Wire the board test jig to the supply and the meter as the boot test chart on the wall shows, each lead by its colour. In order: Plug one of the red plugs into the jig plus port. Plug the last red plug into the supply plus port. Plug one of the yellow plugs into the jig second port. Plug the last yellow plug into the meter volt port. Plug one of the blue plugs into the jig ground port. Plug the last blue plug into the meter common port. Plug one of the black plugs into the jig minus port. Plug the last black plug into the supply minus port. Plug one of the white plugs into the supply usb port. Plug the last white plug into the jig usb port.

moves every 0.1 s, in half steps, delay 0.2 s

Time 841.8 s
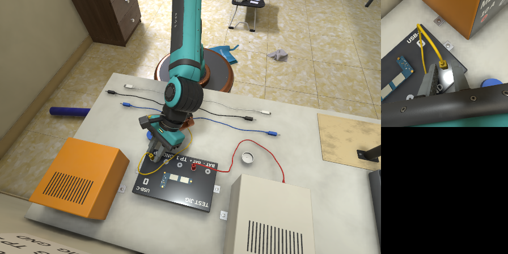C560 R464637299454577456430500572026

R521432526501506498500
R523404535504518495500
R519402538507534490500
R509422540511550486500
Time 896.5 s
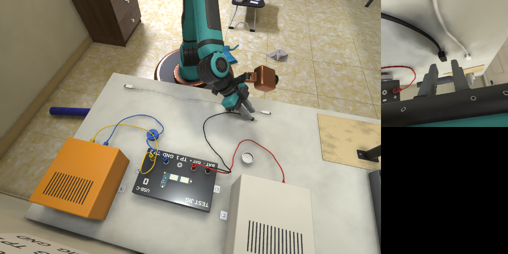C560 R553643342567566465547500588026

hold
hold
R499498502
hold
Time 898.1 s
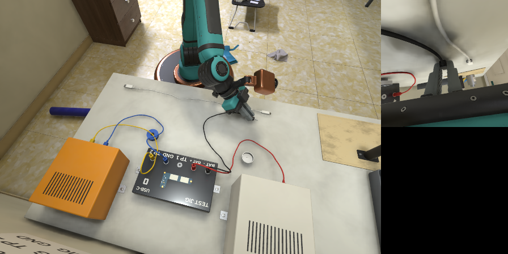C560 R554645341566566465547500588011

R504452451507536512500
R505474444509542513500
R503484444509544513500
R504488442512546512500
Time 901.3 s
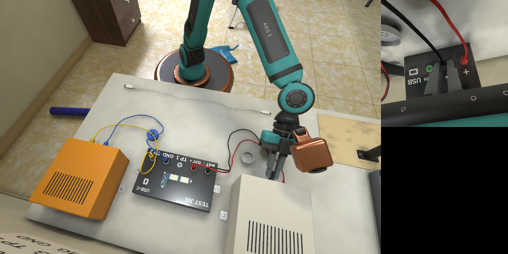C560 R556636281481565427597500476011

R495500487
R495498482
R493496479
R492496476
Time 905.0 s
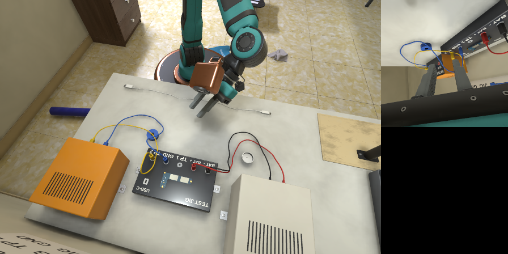C560 R494616332436566461551499414031

R389508597502544501500
R388512599502544501500
R389514597502544501500
R389516597500544500500
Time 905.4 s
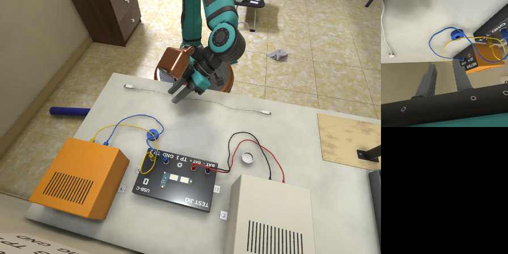C560 R477617346429566476531500405031

R391518596502544501500
R391520596502544501500
R393520597502544501500
R395524594500542500500
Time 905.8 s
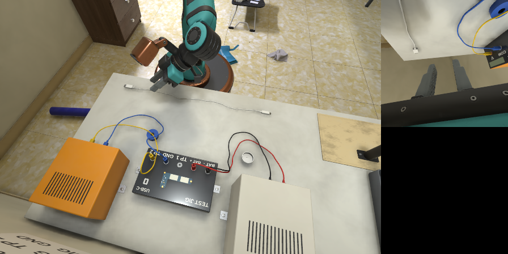C560 R459620362426567495507500400031

R402540584500536500500
R413556569501530503500
R434566546
R456564527501510503500
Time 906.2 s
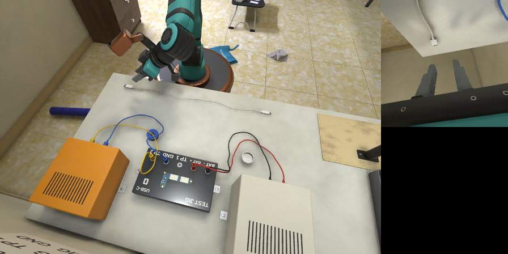C560 R441625377427567512483500401031

R476544513500504500500
hold
hold
hold
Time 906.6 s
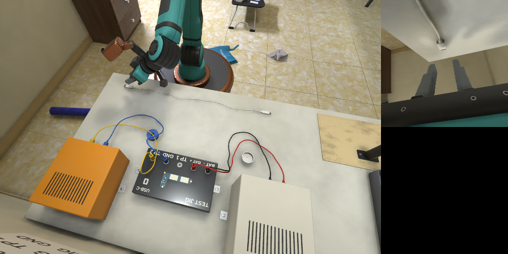C560 R432636383428567519475500403031

hold
R491516505
R484532506499498502500
R480544506
R482542505
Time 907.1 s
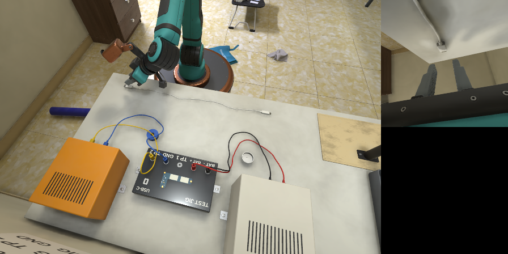C560 R431636383428567519475500403031

R487536505
R494530504
R498518504
hold
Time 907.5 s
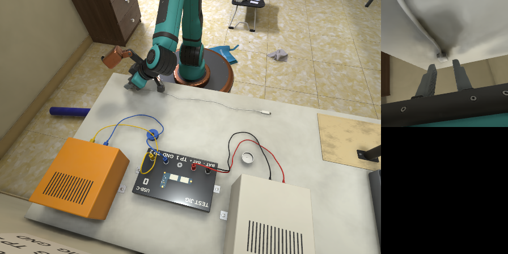C560 R428645384427566518475500403031

hold
R500498500
hold
hold
hold
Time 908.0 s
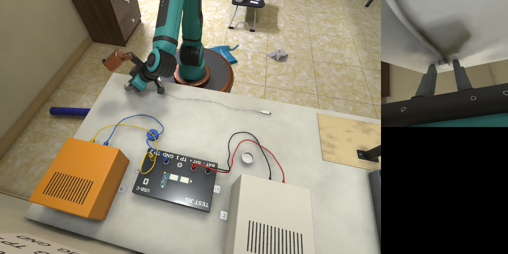C560 R428646384427566518475500403031

R501498503500500500469
hold
hold
hold
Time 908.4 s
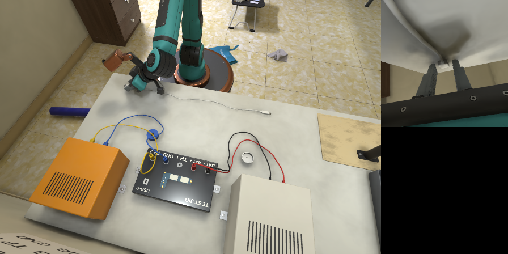C560 R428646384427566518475500403019

R500494500
R500474500
R504450500500498500500
R519424493500492500500
R541408484500486500500
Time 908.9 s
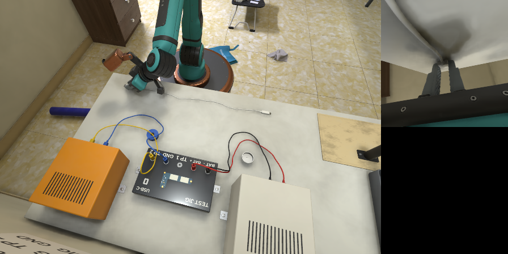C560 R428646384427566518475500403016

R570412470500476500500
R594424457500468500500
R610436451500462500500
R616440447500460500500
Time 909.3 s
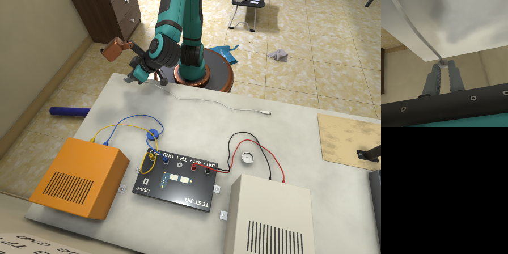C560 R433632381426566513482500402016

R618442448500460500500
R619442447498460499500
R619442447498458499500
R619442447499458497500
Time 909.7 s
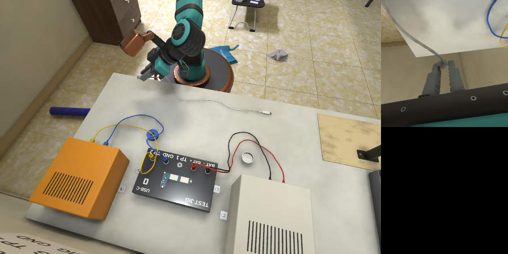C560 R452622373425566497504501400016

R619442447501458498500
R620442445501458498500
R622446441500458500500
R620450436498458499500
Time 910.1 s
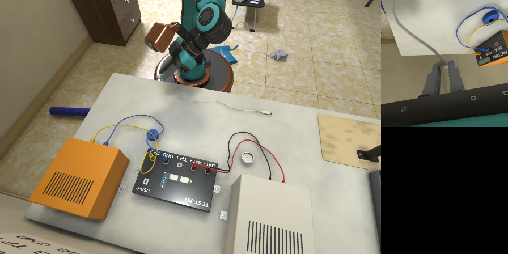C560 R472612364428566479528500404016

R618460426498456499500
R614470415499454497500
R611484405499452497500
R604496395499452497500
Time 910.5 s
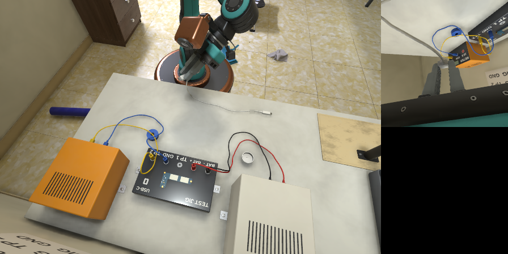C560 R495603352436566461553501415016

R594510388498452499500
R586520382498454499500
R581528379498454499500
R579530378498454499500
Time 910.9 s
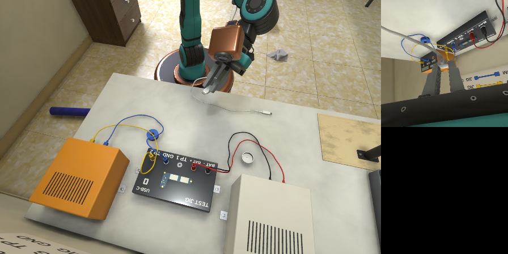C560 R512603334449566445574501432016

R576530379498454499500
R575530381498454499500
R573536382499456497500
R567546384499460497500
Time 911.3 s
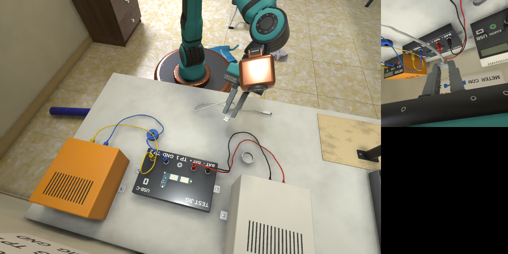C560 R524607316462566435587501451016

R548564397498470499500
R527580413498480499500
R506582436498488499500
R495572455
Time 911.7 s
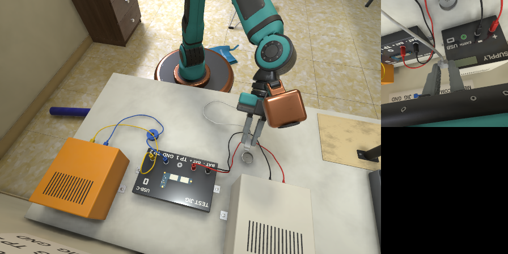C560 R536614297478567429596501472016

R493546477
hold
hold
hold
